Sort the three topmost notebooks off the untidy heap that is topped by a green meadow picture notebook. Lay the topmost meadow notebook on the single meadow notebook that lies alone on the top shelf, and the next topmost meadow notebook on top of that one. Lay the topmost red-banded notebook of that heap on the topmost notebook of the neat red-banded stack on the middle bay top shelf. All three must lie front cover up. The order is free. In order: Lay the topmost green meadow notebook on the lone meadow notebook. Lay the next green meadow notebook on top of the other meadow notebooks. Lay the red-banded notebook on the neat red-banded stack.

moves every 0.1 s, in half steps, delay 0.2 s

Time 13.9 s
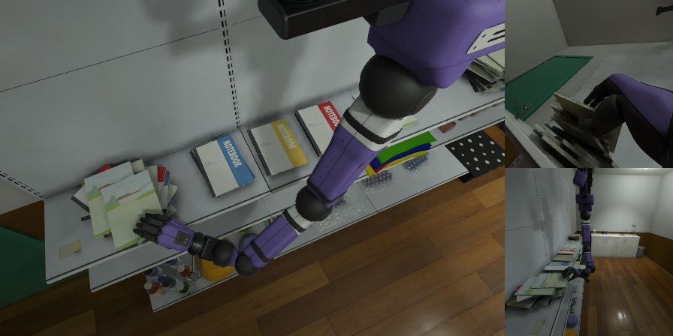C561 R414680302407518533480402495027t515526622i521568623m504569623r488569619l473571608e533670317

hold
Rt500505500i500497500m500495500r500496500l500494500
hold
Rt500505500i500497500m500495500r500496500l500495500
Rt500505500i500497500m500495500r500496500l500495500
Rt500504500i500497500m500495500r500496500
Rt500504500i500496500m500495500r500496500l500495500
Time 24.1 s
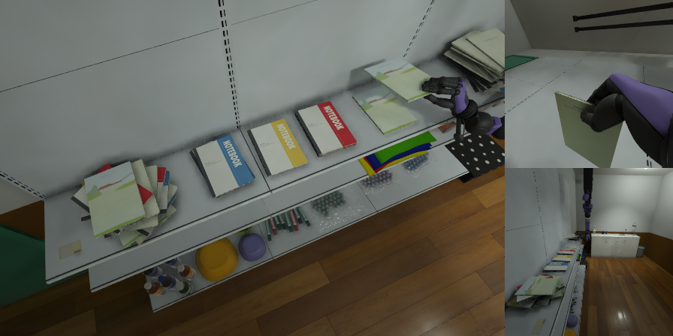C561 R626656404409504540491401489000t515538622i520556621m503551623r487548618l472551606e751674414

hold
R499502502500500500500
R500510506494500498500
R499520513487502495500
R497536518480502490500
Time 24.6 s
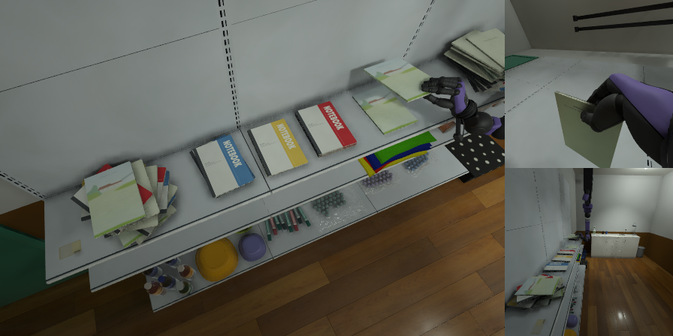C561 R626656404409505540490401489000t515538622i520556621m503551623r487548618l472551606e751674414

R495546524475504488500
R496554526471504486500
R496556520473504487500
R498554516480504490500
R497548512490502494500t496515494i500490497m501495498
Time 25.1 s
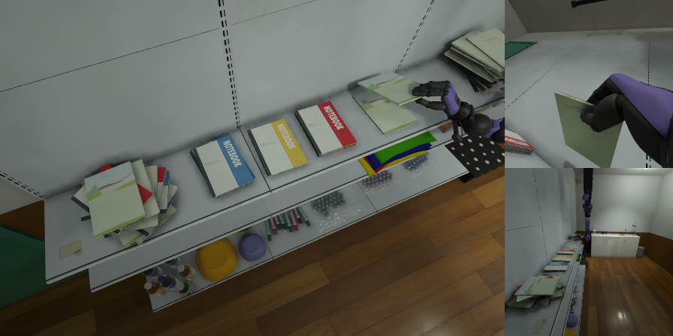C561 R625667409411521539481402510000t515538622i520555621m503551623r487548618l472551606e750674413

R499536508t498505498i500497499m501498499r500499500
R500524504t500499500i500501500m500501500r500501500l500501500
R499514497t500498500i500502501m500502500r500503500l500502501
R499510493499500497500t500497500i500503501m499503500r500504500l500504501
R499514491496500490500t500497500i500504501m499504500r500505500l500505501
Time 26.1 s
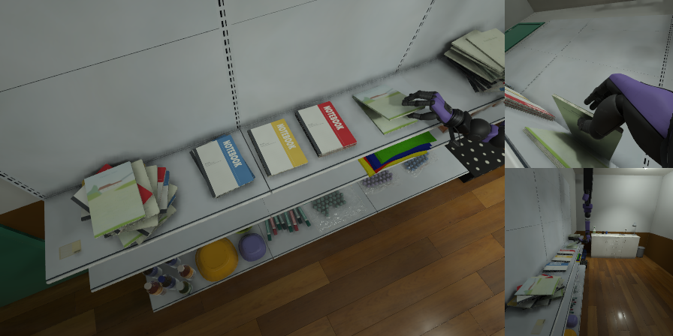C561 R625682409417541537464409521033t515521622i520571624m503567623r487566619l472568608e749674412

R497528497492498473500t500499500m500502500
R496526498492498473500t500502500
R494522498492498473500t500504500
R496518498492498473500t500504500
R498510499494498482500t500504500
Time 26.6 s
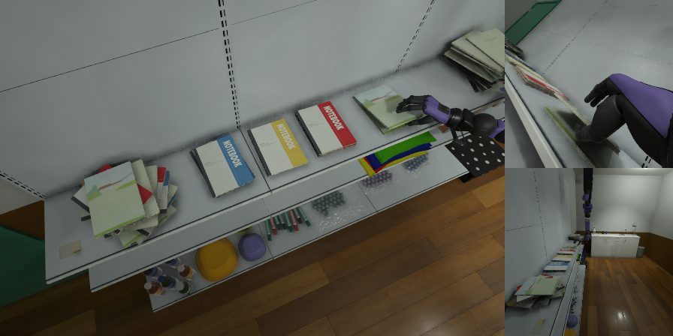C561 R624690408429563531443422527043t515515621i521573623m504573623r487573619l473575608e750674413

Rt500504500
R500502500
Rt500503500
Rt500503501
hold
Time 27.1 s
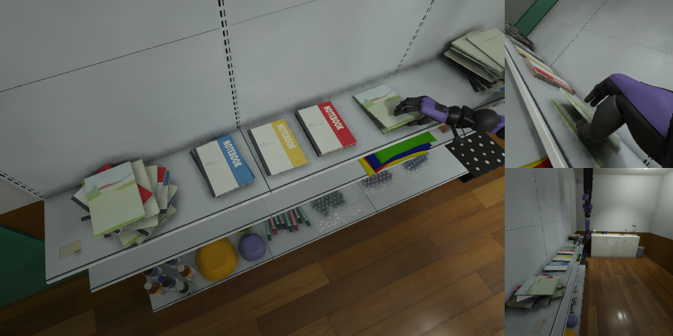C561 R624692407435571528435429528038t515520621i521573623m504573623r487573619l473575608e749674413

hold
R506500492500502500500
R511500483
R518500473t499500500
R519498469
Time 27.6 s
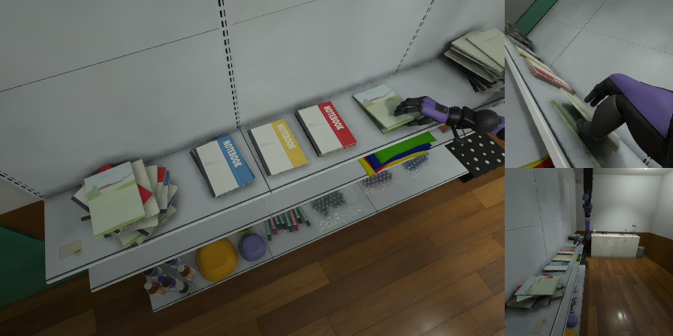C561 R625692406435571529436429529036t515522622i521573623m504573623r487573619l473575608e749674412

R522498462
R523496460t500501500i500498500m500496500r500496500l500496500
R523482464i500490500m500489500r500489500l500489500
R516460472498500499500r500495500l500495500
R499440491491506501500i500496500m500495500r501495500l500495500
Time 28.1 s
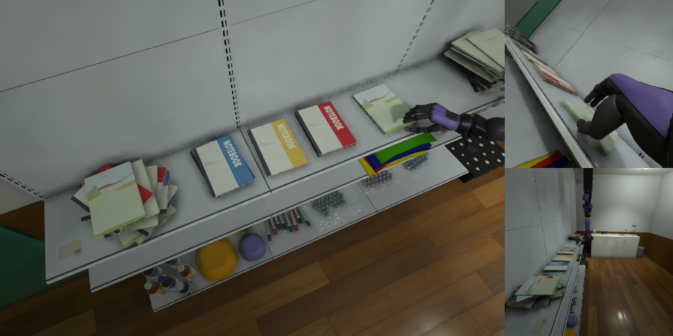C561 R630692398435570529436429529034t515522622i521571623m504571623r487571619l473572608e749674411

R481430510484510502500t500503499m501500500r500497500l500497500
R463436528475514503500t501511497i500497499m500499499r500497500
R452450539471516503500t500506500i500497500m500498500
R444466546468520504500t500503501i500498500
R443474550468520504500t500501501
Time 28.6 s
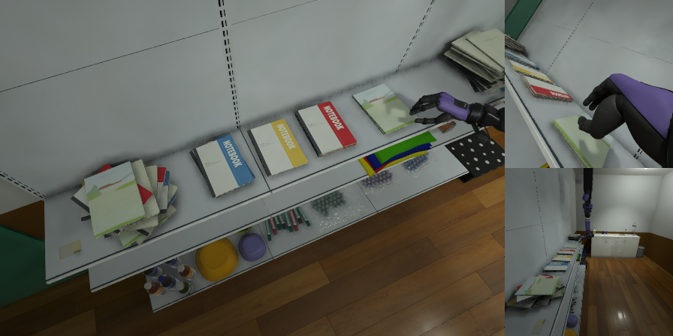C561 R627677399436573524439433543019t515529621i521563622m504563622r487563619l473564608e744673407

R442482552470520505500t500501500i500501500
R439486553470518505500t501510497i500495499m500497499
R440490551468518504500t500503500i500499500m500501500
R440492551468518504500t500504499i500497499m500499499
R440496551470518505500t499498502i500503501m500502501
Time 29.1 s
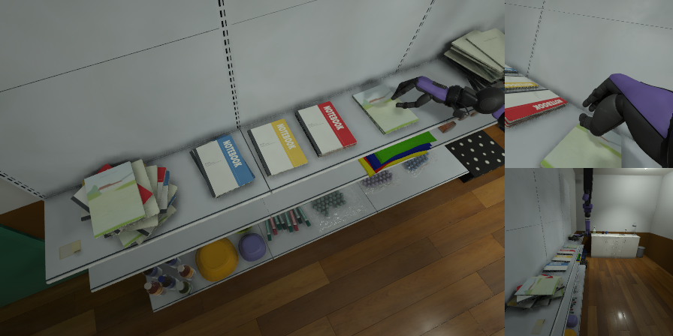C561 R612672411437576514451447569010t516535620i521560622m504560622r487563619l473564608e730670402

R438498550470518505500
R442500547470518505500
R448498543472516504500t500499500
R460500535480514502500
R470500525484510502500
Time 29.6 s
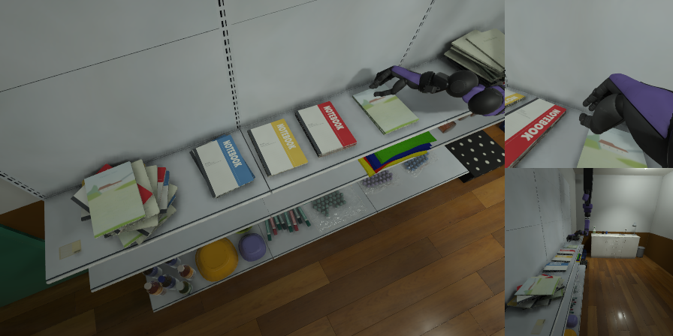C561 R596671423435576503465467587014t515533622i521562623m504563623r487563619l473564608e714664402

R485500511
hold
hold
hold
hold
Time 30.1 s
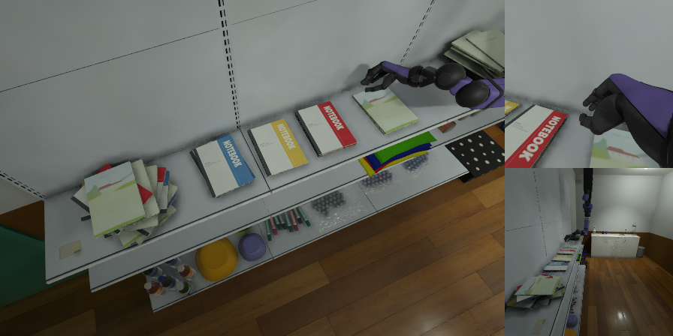C561 R591671427434575499470475592015t515533622i521563623m504563623r487563619l473564608e707660403

B501500500
B505500500
B510500500
B516500500
B521500500
B527500500
B532500500
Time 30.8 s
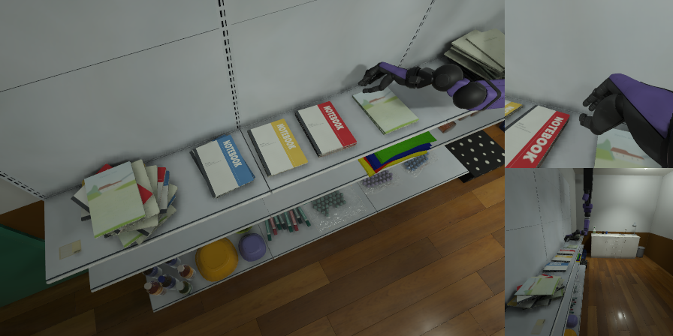C561 R588671426434575499470474592015t515533622i521563623m504563623r487563619l473564608e704660402

B537500500
B541499500
B546499500
B550500500
B555501500
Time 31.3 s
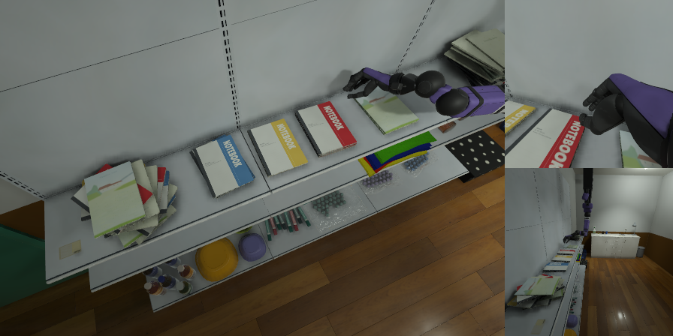C561 R573671419434575499470474592015t515533622i521563623m504563623r487563619l473564608e689660396

B559500500
B562499500
B565499500
B569500500
B572500499
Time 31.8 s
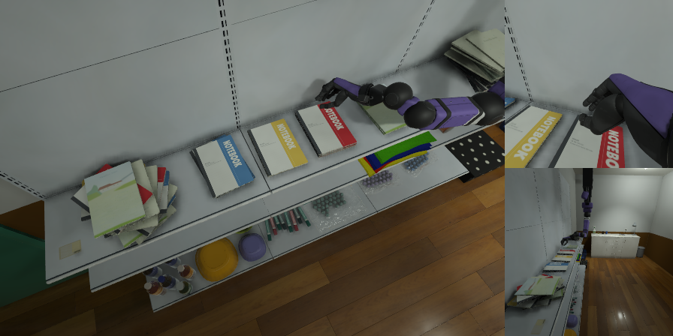C561 R546671409434575499470474592015t515533622i521563623m504563623r487563619l473564608e663660385

B574500499
B575500500
B577500500
B579500500
B580500500
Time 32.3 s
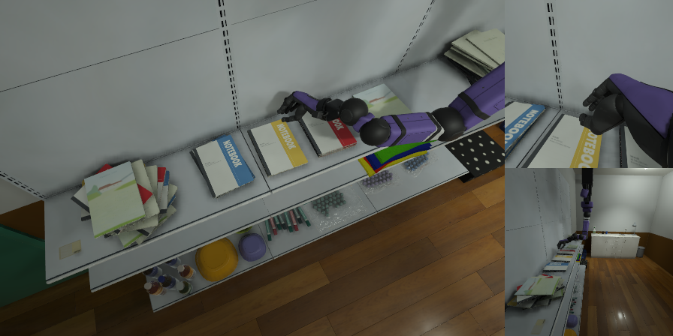C561 R513671395434575500470474592015t515533622i521563623m504563623r487563619l473564608e629660371

B580500500
B580500500
B580500500
B579500500
B578500500
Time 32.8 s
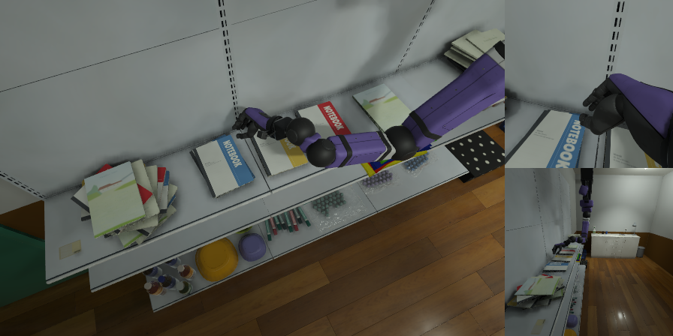C561 R476671379434575500470474592015t515533622i521563623m504563623r487563619l473564608e592660355

B577499500
B576499500
B573500499
B570501499
B568500500
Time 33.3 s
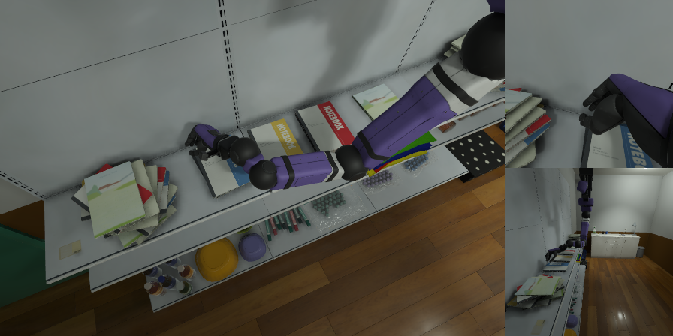C561 R439671364434575500470474592015t515533622i521563623m504563623r487563619l473564608e555660340

B565500500
B561500500
B557500500
B553500500
B549500500
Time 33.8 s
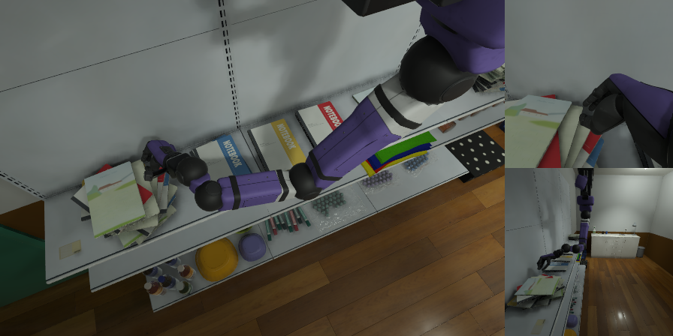C561 R408671351434575500470474592015t515533622i521563623m504563623r487563619l473564608e524660327

B545500500
B540500500
B535500500
B530500500
B525500500
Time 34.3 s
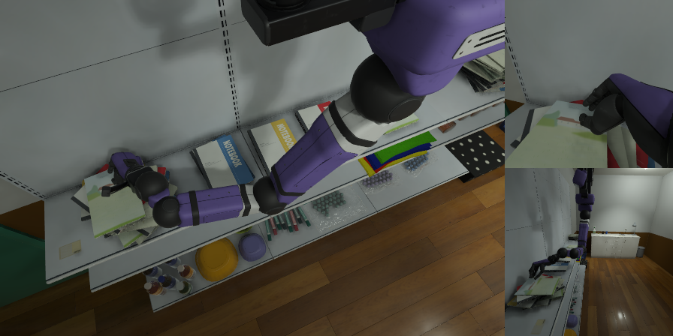C561 R385671342434575500470474592015t515533622i521563623m504563623r487563619l473564608e502660318

B519500500
B513500500
B508500500
hold
hold
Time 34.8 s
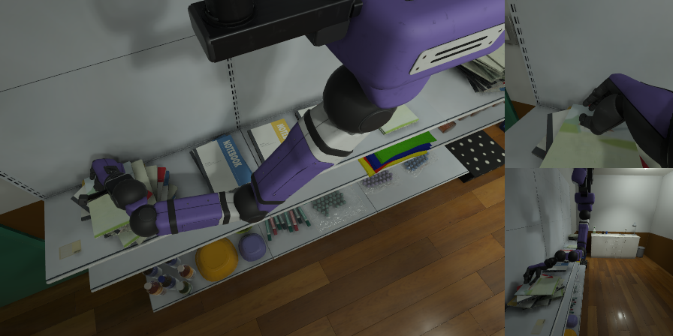C561 R374671337434575500470474592015t515533622i521563623m504563623r487563619l473564608e491660313

hold
R495504513
R486508529
R476516548
R473518556
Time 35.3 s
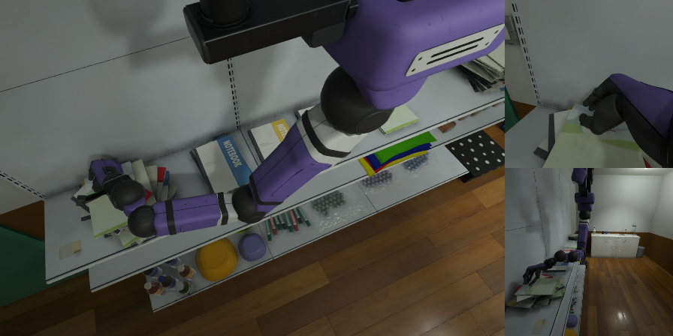C561 R373671338434575500470474592015t515533622i521563623m504563623r487563619l473564608e490660313

R478516549
R485510531
R493512512
R498516504
R502514501
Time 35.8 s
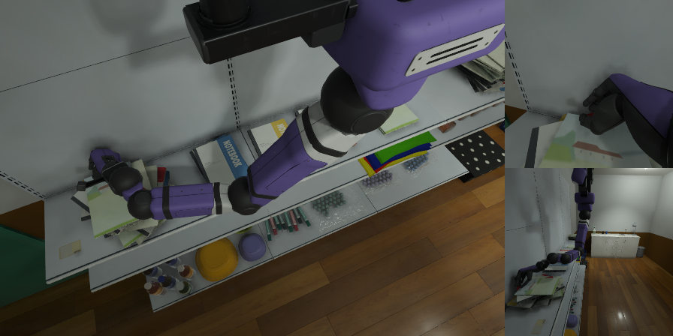C561 R368675349434575500470474592015t515533622i521563623m504563623r487563619l473564608e487659318

R501506498
R505502487
R512502477
R515500467
R516500466
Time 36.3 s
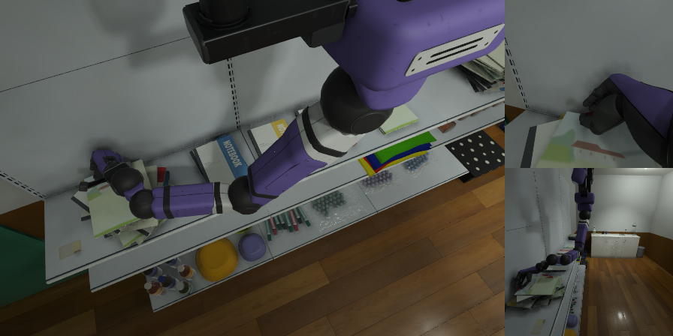C561 R368677349434575500470474592014t515533622i521563623m504563623r487563619l473564608e488660319

R519500460
R520500456
R521500454
R520500456
R517500464
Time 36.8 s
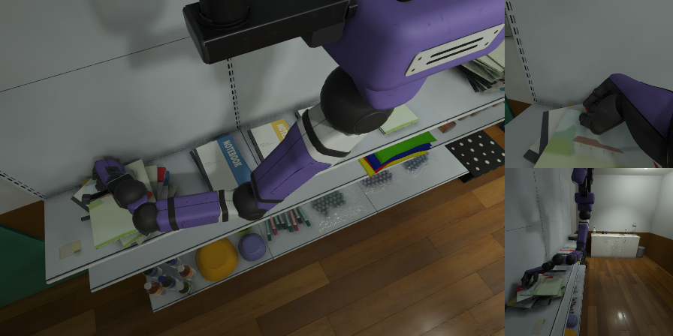C561 R372677339434575500470474592014t515533622i521563623m504563623r487563620l473564608e491661315

R513498473t500495500i500504500m500504499r500504500l500504500
R505486487t500488500i500510500m500510499r500510500l500510500
R502474496502500501500t500490500i500509500m500509500
R505470489509496504500t500495500
R514476477519494506500
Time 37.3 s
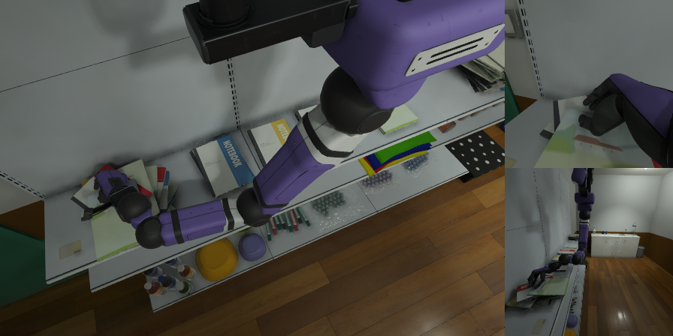C561 R376676331434575500470474592024t515528622i521567623m504567623r487567620l473569608e493662311

R525484465527492509500
R528486458532492511500
R534492453535490510500
R534492453535490510500
R533494455534490512500
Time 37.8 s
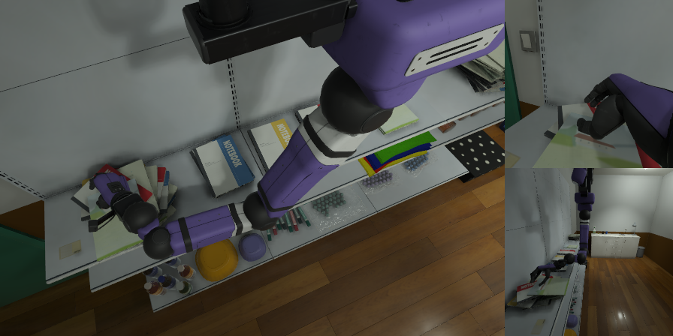C561 R380670326430571509468457585034t515523622i521572623m504572623r487573620l473574608e498664309

R533498455534490512500
R535500456535490510500
R533500455535490510500
R534500453535490510500
R533502455534490512500
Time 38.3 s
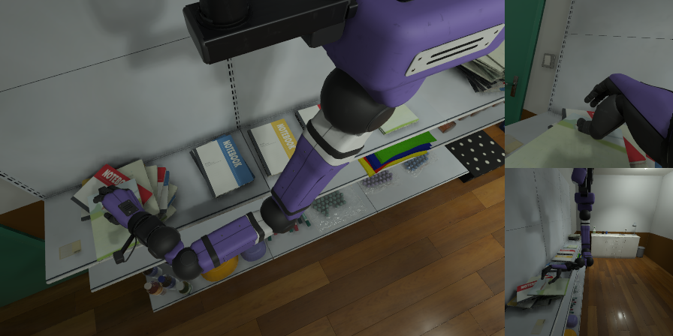C561 R389669315423559523466431564034t515523622i521572623m504572623r487573620l473574608e510668309

R535504456534490512500
R533506455535492510500
R533508455535492510500
R531508456534490512500
R533512457535490510500
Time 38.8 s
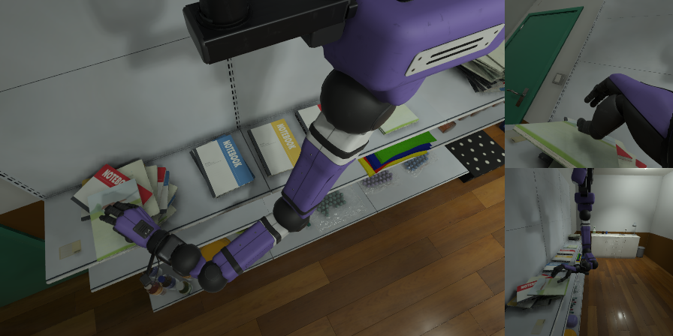C561 R398669303416543532469413538034t515523622i521572623m504572623r487573620l473574608e518671310

R531516456535490510500
R529518456535490510500
R527526459532490511500
R523540466523492507500
R516550472514496503500
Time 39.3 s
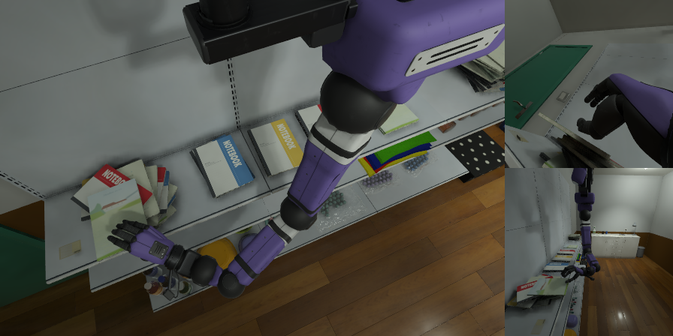C561 R405671292410525535476403507034t515523622i521572623m504572623r487573620l473574608e523672311

R508546486
R502534496
R498520504
hold
hold
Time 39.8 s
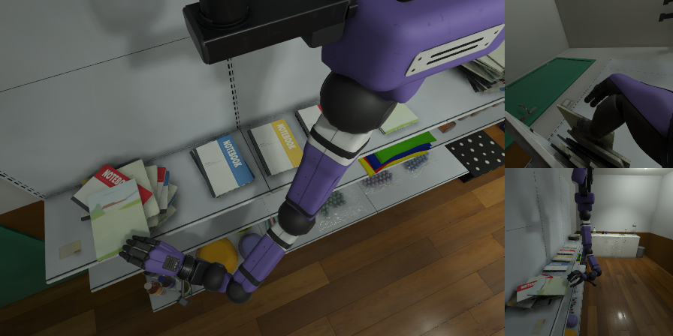C561 R409681287408517535480402494034t515523622i521572623m504572623r487573620l473574608e520671307

hold
R492500510t500503500i500497500m500496500r500496500l500497500
R484500519t500504499i500499500m500499500
R476498531500502500500t501512497i500495499m500497499
R474498537t500502500i500499500m500499500
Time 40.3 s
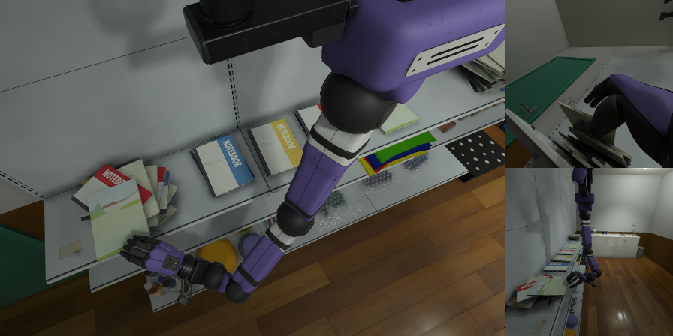C561 R408682288408517535479402495031t515525622i521571623m504570623r487571620l473572608e520671307

R478500532t500508498i500495499m500496499
R486502524t499495502i500501501m500499501
Rt500502500i499500500m500499500
R498500504t500495501i500501500m500501500
Rm500501500
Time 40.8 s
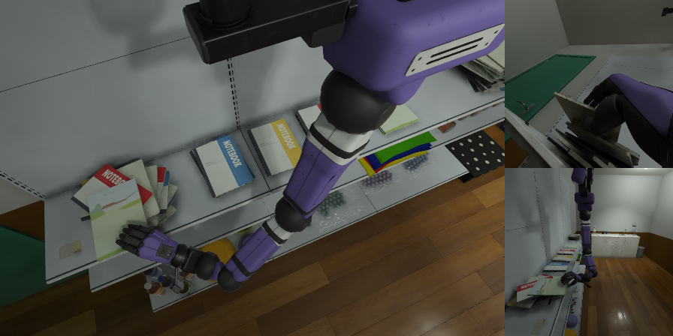C561 R403682295408517535479402495022t515530621i521568623m504568623r487569620l473571608e519671310

Rt500496501
hold
Rt500504500i500498500m500495500r500494500l500494500
Rt500505500
Rt500505500m500495500r500494500l500495500
Rt500504500i500498500m500495500r500494500l500495500
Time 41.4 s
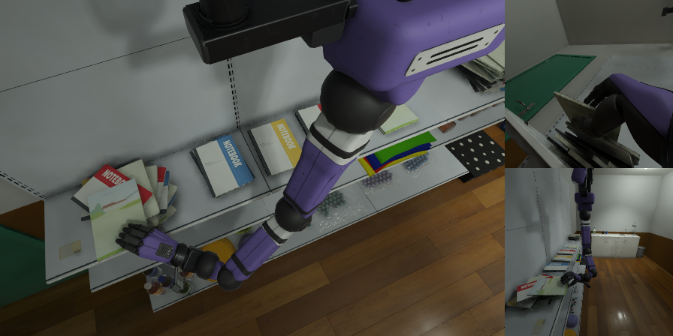C561 R403682295408517535479402495025t515527622i521568623m504567623r487567620l473570608e519671310

Rt500504500i500498500m500495500r500494500
Rt500504500i500498500m500495500r500494500l500495500
Rt500504500i500498500m500495500r500494500l500495500
Rt500504500i500498500m500495500r500494500l500495500
Rt500504500i500497500m500495500l500494499
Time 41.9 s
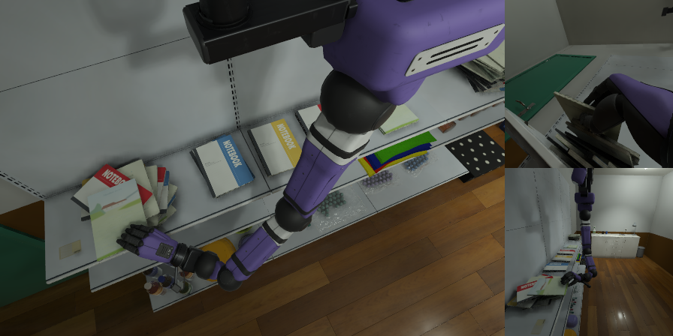C561 R403682295408517535479402495012t515535622i521564623m504559623r487557620l473561608e519671310

Rt500499500m500496500
Ri500497500m500499500
Ri500497499m500500499
Ri500496499
Ri500499500
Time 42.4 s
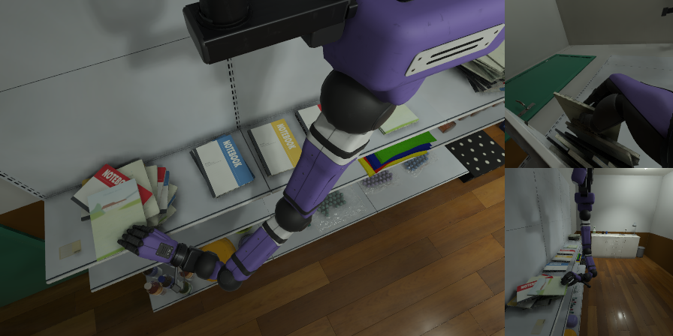C561 R403682295408517535479402495007t515535622i521559622m504554623r487551620l473554607e519671310

Ri500501501
hold
Ri500497499l500505501
Ri500496499
hold
Ri500503501
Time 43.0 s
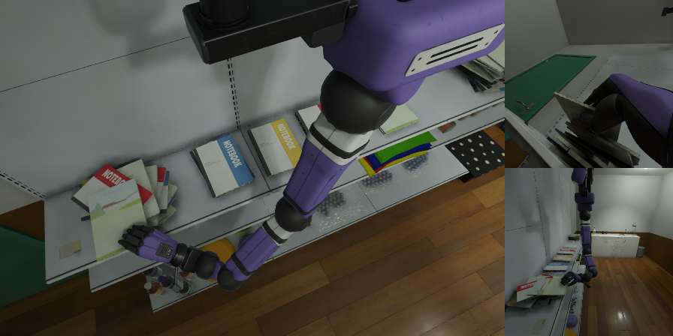C561 R403682295408517535479402495006t515535622i521557622m504554623r487551620l473556607e519671310

Ri500499500
Ri500497499
hold
Rt500502499i500501500l500499500
Rt501511496i500497499m500498499r500499500
Rt502519493i499492498m501495498l500498500
Rt502523490i499488496m501493497r501496498
Rt502521491
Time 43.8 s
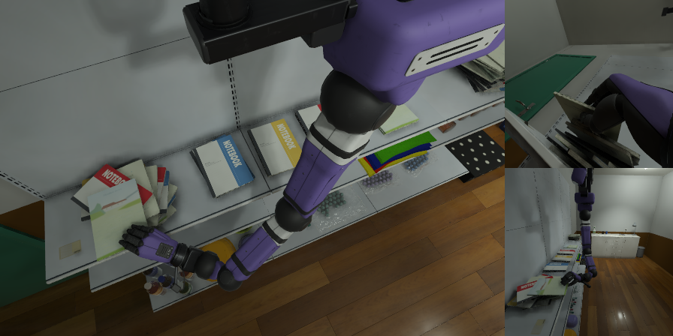C561 R403682296408517535479402495004t516537622i521556621m504554623r487551620l473558608e519671310

R500490500i500488496m500492497r501494498l500499500
R500476500m500493497r501496498
R501454507499500502500t502521490r501496498l500499500
R510426517500502504500t501522490
R521412534503502508500r500499499l500499500
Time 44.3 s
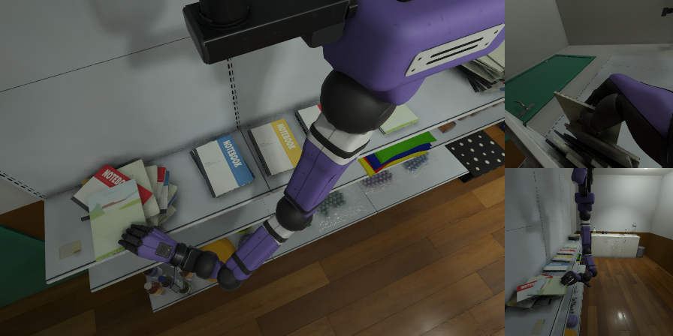C561 R403680295408517535479402495001t516538622i521554621m504553623r487550619l473556607e520671311

R533416552504502510500
R540436566506502511500
R544454572506500511500
R540474566506500511500
R530488553504500510500
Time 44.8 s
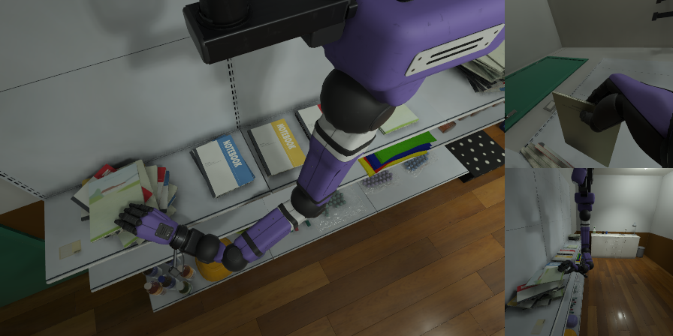C561 R408661305408511537485401493000t517538622i522555621m504552622r488549618l472555607e532674322

R518496531i498488495r501500500l500499500
R509498515
R503500503501502503500
Rt499519491i500484494l500499500
hold
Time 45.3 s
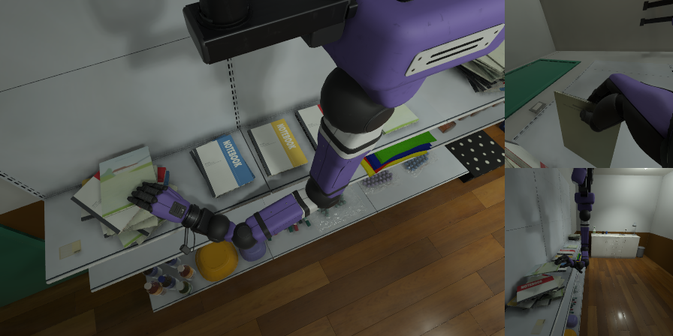C561 R415657317407505537491401490000t517540621i520557622m504552622r488549618l472554607e541674327

hold
hold
B499500500
B496500500
R500500500 B490500500
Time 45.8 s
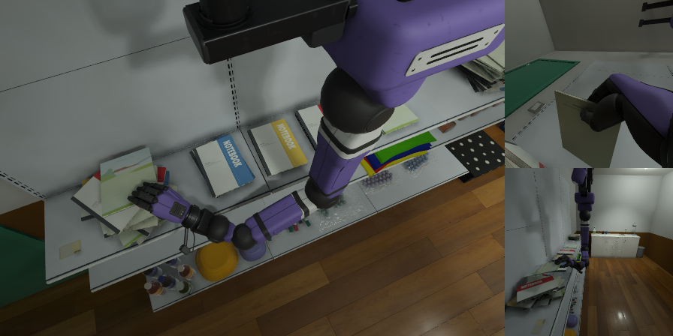C561 R415657317408504538492401490000t517540621i520557622m504552622r489549618l472553607e540674327

Rt498518492r499500500l500499500 B484500500
B479500500
B473500499
B468500499
B463500499
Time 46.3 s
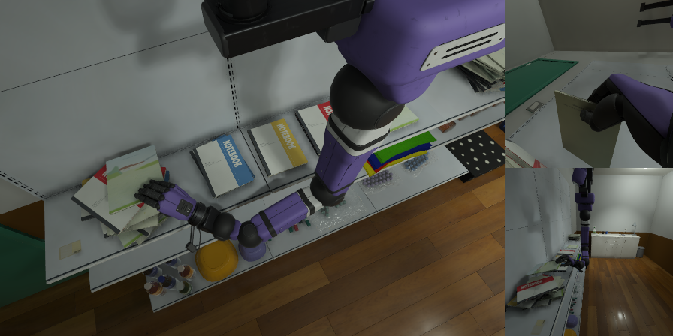C561 R420657319408504538492401490000t517540621i520557621m504552622r488549618l472553607e546674329

B458500500
B453500499
B449500499
B445500499
Rt497518492r500499500l500499500 B441499499
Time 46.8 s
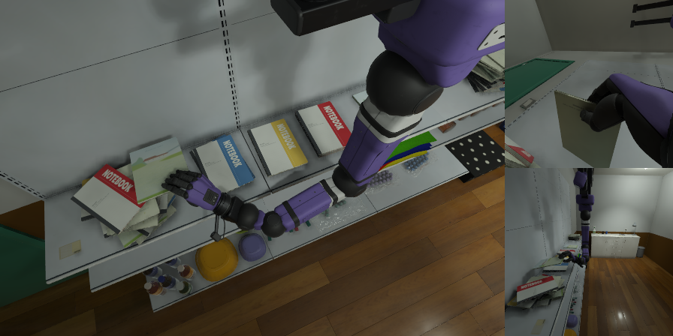C561 R438657327408504539492401490000t517540621i520557621m504552622r488549618l472552607e563674337

B437499499
B434500499
B431500499
B429499499
B426499499
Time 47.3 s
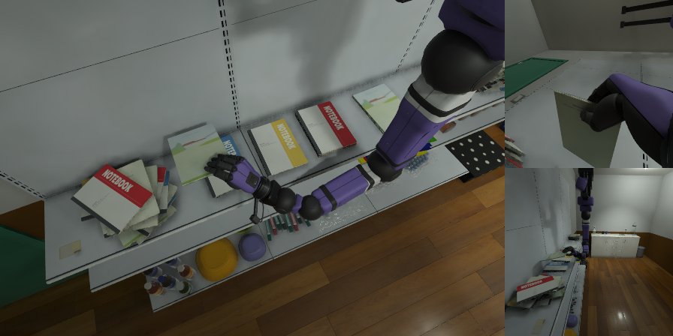C561 R466657339408504539491401490000t516540621i520557621m504552622r488549619l472551607e591674348

B424500499
B422500499
B421499498
B420499498
Rt496518492i500483494r501498499 B420499498
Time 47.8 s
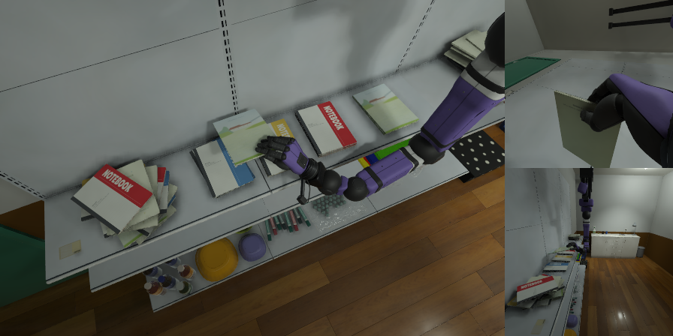C561 R501657354408504539491401490000t516540621i520557621m504552622r488549619l472551607e626674363

B420499499
B420499499
Ri498487495r500498499 B421499499
B422499499
B424499499
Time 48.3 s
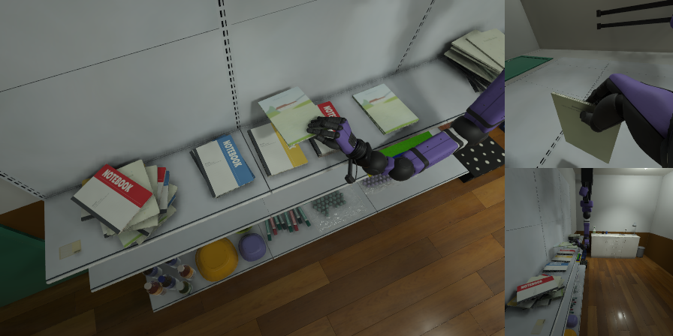C561 R538657370408504540491401490000t516538622i522554621m504552622r488550619l472551607e664674378

B425499499
B427498499
B430498499
B433499499
B437499498
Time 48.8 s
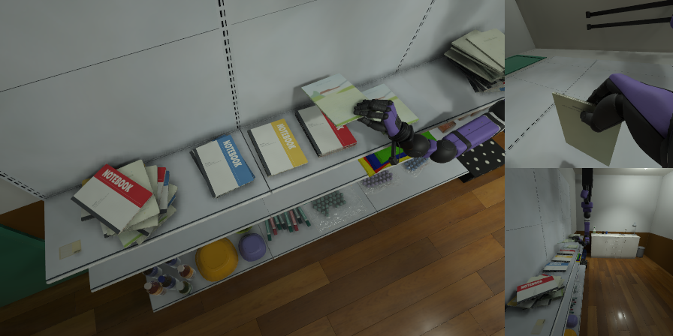C561 R574657386408504540491401490000t515538622i521555621m504552622r488549619l472551607e699674393

B440499499
B444499499
B448499499
B452498499
B457499499
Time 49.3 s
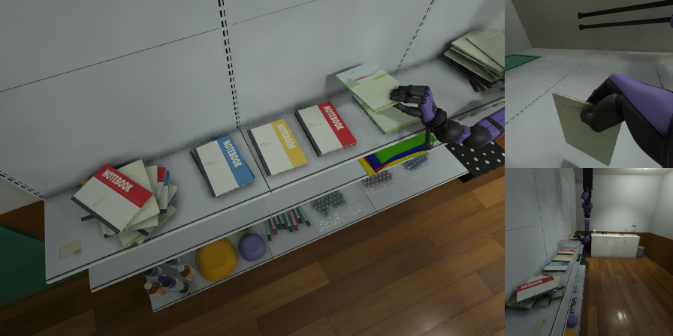C561 R604657398409504540491401490000t515538622i521555621m504552622r488549619l472551607e729674405

B462499500
B467499500
B472499500
B477500499
B483500499
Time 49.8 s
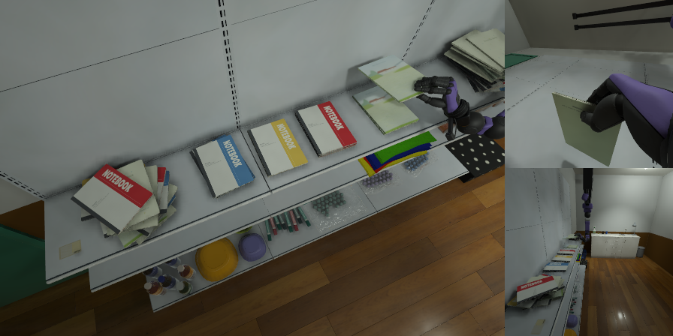C561 R623657407409504541491401490000t515538622i521555621m504552622r488549619l472551607e748674414

B488500500
hold
hold
hold
R496510498494500498500
